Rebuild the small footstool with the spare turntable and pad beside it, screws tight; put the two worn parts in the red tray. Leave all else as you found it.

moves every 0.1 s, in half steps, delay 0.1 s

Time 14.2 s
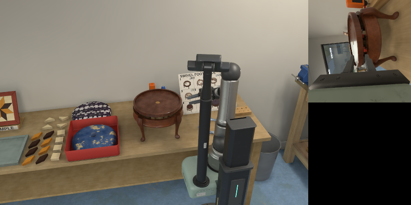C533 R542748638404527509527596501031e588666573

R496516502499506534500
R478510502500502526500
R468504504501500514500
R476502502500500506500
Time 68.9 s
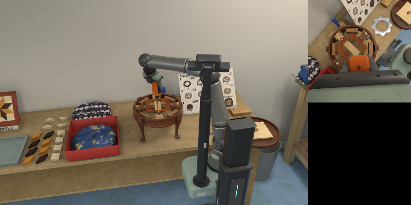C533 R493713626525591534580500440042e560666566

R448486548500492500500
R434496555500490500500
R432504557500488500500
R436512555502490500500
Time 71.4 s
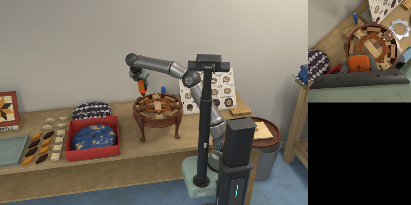C533 R471719645521590537587501450042e540680585

R496518502
hold
hold
hold
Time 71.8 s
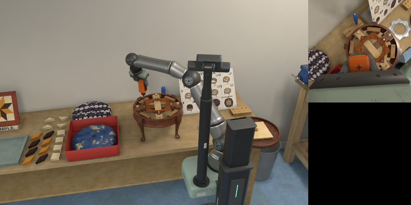C533 R471719645521590537587501450042e539680585

hold
hold
R498516502
R498514502
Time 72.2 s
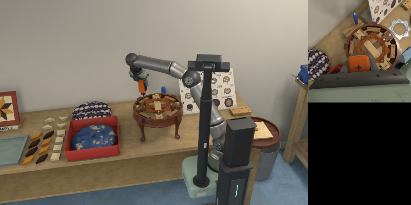C533 R471719645521590537587501450042e539680585

hold
R498512502
hold
R498512500
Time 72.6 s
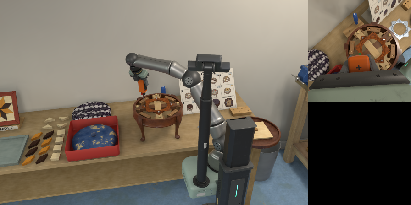C533 R471719645521590537587501450042e539680585

hold
R496512502
hold
R498512502
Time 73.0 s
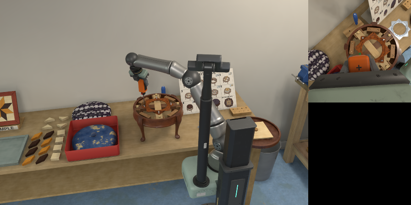C533 R471718645521590537587501450042e539680585

hold
hold
R498514500
R498514500
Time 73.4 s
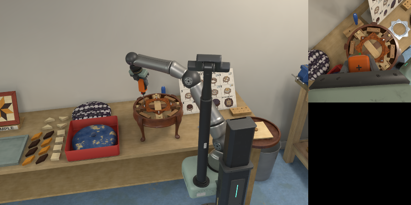C533 R471718645521590537587501450042e539680585

R496514502
R496514502
hold
hold
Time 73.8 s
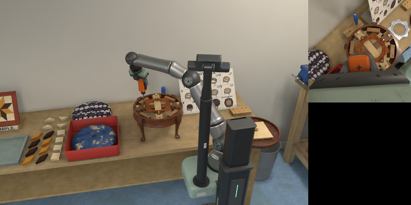C533 R471717645521590537587501450042e539681585

hold
hold
hold
hold
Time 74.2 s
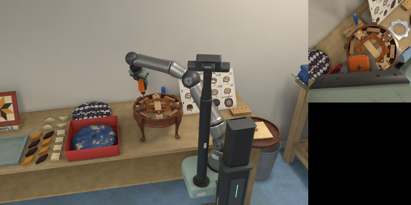C533 R471717645521590537587501450042e539681585

hold
hold
R498504500
R498496500
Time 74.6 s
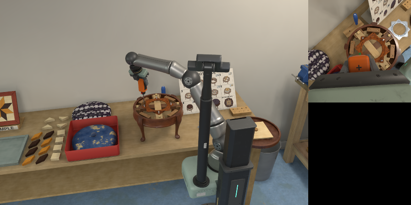C533 R471717645521590537587501450042e539681585

R500486500
R500480500
R500486500
hold
